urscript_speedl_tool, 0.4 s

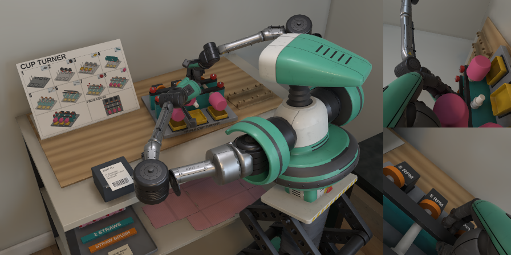R 6 959 1558, 1 100 2, -49 -2 87, 12, tips 19 37 122, 25 66 127, 7 64 128, -10 43 56, -22 42 51. L -22 881 1338, -21 69 69, -77 32 -55, 49, tips 15 -14 124, 24 -78 125, 5 -79 125, -10 -43 56, -22 -42 51. Base. Camera 1064, 0 61 80, 100 1 0

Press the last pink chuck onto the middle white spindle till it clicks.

speedl(in_tool([0.000, 0.000, 0.000, 0.00, 0.00, 0.00]), a=5) # right
rq_move(254) # right
set_thumb([0.000, 0.000, 0.000]) # right
set_index([0.000, 0.000, 0.000]) # right
set_middle([0.000, 0.000, 0.000]) # right
set_ring([0.000, 0.000, 0.000]) # right
set_little([0.000, 0.000, 0.000]) # right
speedl(in_tool([0.116, -0.076, 0.092, 0.35, -0.43, 0.23]), a=5) # left
rq_move(163) # left
set_thumb([0.000, 0.000, 0.000]) # left
set_index([0.000, 0.000, 0.000]) # left
set_middle([0.000, 0.000, 0.000]) # left
set_ring([0.000, 0.000, 0.000]) # left
set_little([0.000, 0.000, 0.000]) # left
set_base([0.000, 0.000, 0.000])
